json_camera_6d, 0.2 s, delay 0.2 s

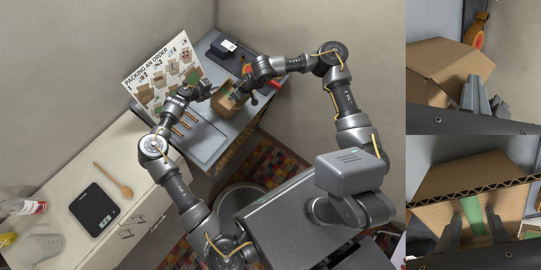R 156 -205 1043, -26 10 96, -66 71 -25, 38. L 65 -242 1010, 73 -35 59, 33 -57 -75, 0. Base. Camera 1036, -2 -36 -93
{"right": {"position": [0.156, -0.205, 1.043], "rotation": [0.703, 0.700, 0.122, -0.661, 0.708, -0.251], "gripper": 0.038}, "left": {"position": [0.065, -0.242, 1.010], "rotation": [-0.602, -0.742, 0.295, 0.332, -0.568, -0.753], "gripper": 0.000}, "base": [0.000, 0.000, 0.000]}

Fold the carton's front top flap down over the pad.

{"right": {"position": [0.156, -0.203, 1.047], "rotation": [0.706, 0.699, 0.118, -0.658, 0.708, -0.255], "gripper": 0.038}, "left": {"position": [0.090, -0.213, 1.026], "rotation": [-0.596, -0.744, 0.301, 0.330, -0.569, -0.753], "gripper": 0.000}, "base": [0.000, 0.000, 0.000]}
